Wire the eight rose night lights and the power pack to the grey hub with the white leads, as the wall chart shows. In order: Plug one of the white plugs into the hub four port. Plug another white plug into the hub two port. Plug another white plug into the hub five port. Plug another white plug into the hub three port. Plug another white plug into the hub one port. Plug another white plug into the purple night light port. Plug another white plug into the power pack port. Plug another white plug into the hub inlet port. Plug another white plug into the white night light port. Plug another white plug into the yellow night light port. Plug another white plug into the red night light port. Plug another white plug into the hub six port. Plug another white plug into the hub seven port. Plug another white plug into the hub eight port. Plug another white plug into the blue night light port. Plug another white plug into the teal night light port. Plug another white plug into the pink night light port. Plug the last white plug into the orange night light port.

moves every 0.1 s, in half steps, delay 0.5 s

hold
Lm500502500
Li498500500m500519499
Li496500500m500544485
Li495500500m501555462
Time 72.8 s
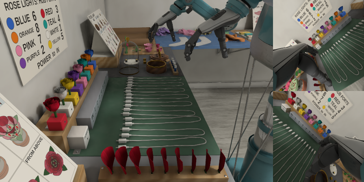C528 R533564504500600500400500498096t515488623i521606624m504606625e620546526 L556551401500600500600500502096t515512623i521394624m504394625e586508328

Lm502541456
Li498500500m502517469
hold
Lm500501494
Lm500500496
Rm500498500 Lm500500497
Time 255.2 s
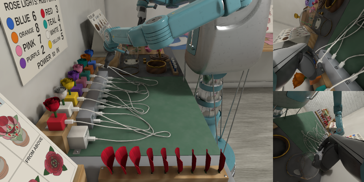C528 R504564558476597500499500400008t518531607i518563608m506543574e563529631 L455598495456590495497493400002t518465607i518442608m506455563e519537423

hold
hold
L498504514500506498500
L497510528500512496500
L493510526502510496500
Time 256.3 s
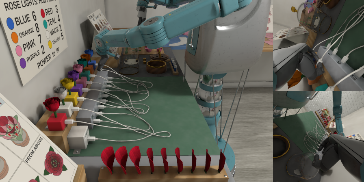C528 R504564558476597500499500400008t518531607i518563608m506543574e563529631 L449602499458591498491493401002t518465607i518442608m506455563e518540434

L474498497
L474498497
L474498495
hold
hold
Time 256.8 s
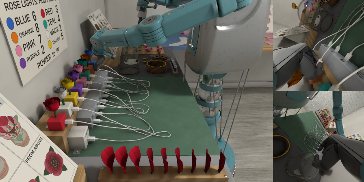C528 R504563558475597500499500400008t518531607i518563608m506543574e563529631 L445602499459591498491493401002t519465607i518442608m506455563e517539440

L486500496
hold
hold
hold
L494504494500502508500
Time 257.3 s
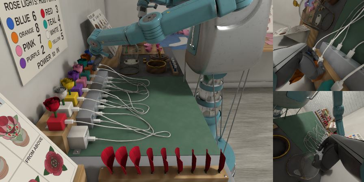C528 R505563558475597500499500400008t518531607i518563608m506543574e563529631 L442602499459591498490493401002t522465606i518442608m506455563e517538445

L498506494500506512500
hold
L492506496
L484504496
L478504496
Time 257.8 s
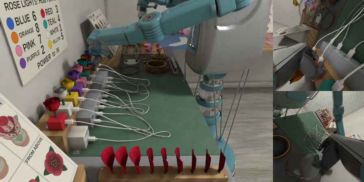C528 R504563558475597500499500400008t518531607i518563608m506543574e563529631 L441602499457590498490493401002t522465606i518442608m506455563e517539444

L480504494500500502500
L488502496
hold
hold
hold
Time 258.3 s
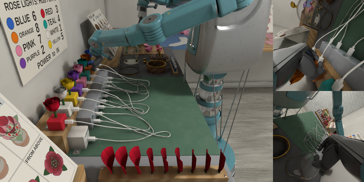C528 R505563558475597500499500400008t518531607i518563608m506543574e563529631 L440602499454589499488493401002t522465606i518442608m506455563e517539445

L496502496
L504502498
L506504498
hold
hold
Lt500481487i504519486
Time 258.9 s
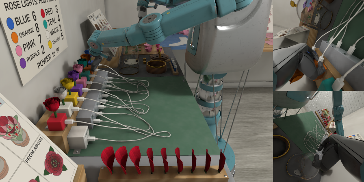C528 R504563558475597500499500400008t518531607i518563608m506543574e563529631 L440602499453588500487493401002t522465606i518442608m506455563e517539444

hold
Lt500490494i502511494
L500502500t500499500i499500500
Lt500501500i500499500
Lt500502500i500498500
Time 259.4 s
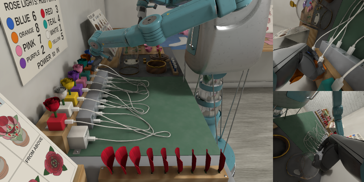C528 R504564558476597500499500400008t518531607i518563608m506543574e563529631 L441602499453588499488493401001t521465606i518442608m506455563e517540442

Lt500503501i500498500
Lt500504501i499497500
L514494498t500503500i499496500
L540484495m500500502e501494430
L564476487500500498500t498500499m500501506
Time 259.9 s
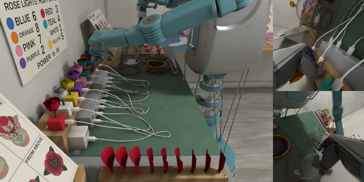C528 R504563558475597500499500400008t518531607i518563608m506543574e563529631 L441603499453588499488493401004t521466606i518440608m506455563e517540442

L585462468500498494500i500500499
L595450450502496490500t498500500m500500506
L591444430502496488500m500500506
L582442420502494488500t499500500
L578442416504494486500e546462397
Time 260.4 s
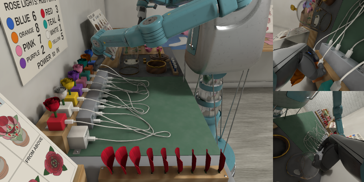C528 R504563558475597500499500400008t518531607i518563608m506543574e563529631 L448600498453588499488493401009t520470606i517436608m506456565e518538430

L578442414504494486500m500500502
L578440414502494486500
L578440414502494486500
L576440414504496486500
L576444416504496486500
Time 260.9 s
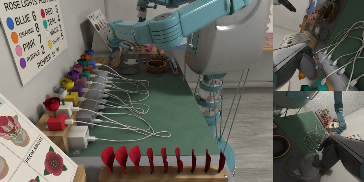C528 R504564558476597500499500400008t518531607i518563608m506543574e563529631 L471586481461592499492495400008t518469606i518436607m506457573e527531400

L569448427502496490500
L557456437500496492500
L541468453500498494500
L527478469
L512488484
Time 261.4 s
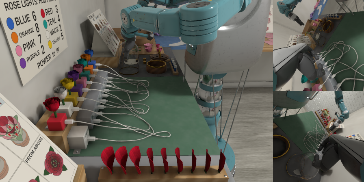C528 R504563558475597500499500400008t518531607i518563608m506543574e563529631 L492571459472596500497499400008t518469606i518436607m506457574e546521379

hold
hold
hold
L500500500
hold
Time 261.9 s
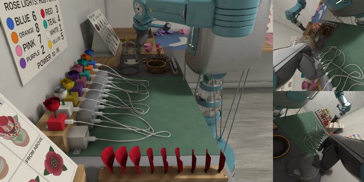C528 R504563558476597500499500400008t518531607i518563608m506543574e563529631 L503563448475597500498499400008t518469606i518436607m506457574e559517372

hold
hold
hold
hold
hold
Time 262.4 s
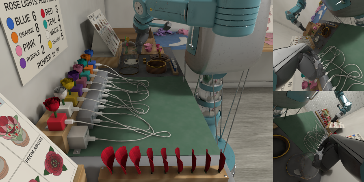C528 R504563558476597500499500400008t518531607i518563608m506543574e563529631 L502563448475597500498499400008t518469606i518436607m506457574e559517372

hold
hold
hold
hold
hold
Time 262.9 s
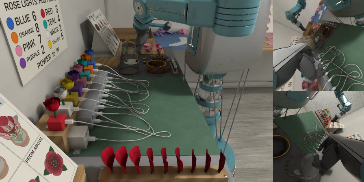C528 R504563558476597500499500400008t518531607i518563608m506543574e563529631 L502563448475597500498499400008t518469606i518436607m506457574e559517372

done
